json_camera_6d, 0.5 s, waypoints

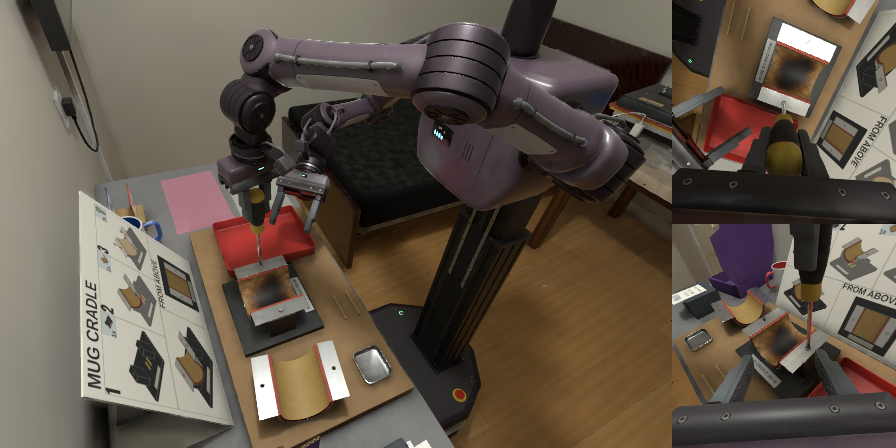R -100 -2 839, -27 90 -34, -96 -23 16, 70. L -153 -27 731, -8 74 66, -74 40 -54, 29. Base. Camera 735, 8 -74 -67
{"right": {"position": [-0.100, -0.002, 0.839], "rotation": [-0.065, -0.365, -0.929, -0.960, -0.230, 0.157], "gripper": 0.070}, "left": {"position": [-0.153, -0.027, 0.731], "rotation": [0.666, 0.535, -0.520, -0.741, 0.402, -0.537], "gripper": 0.029}, "base": [0.000, 0.000, 0.000]}

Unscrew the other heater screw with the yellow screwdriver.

{"right": {"position": [-0.100, -0.002, 0.838], "rotation": [-0.061, -0.364, -0.929, -0.962, -0.225, 0.151], "gripper": 0.070}, "left": {"position": [-0.153, -0.032, 0.728], "rotation": [0.943, 0.268, -0.195, -0.324, 0.615, -0.719], "gripper": 0.000}, "base": [0.000, 0.000, 0.000]}
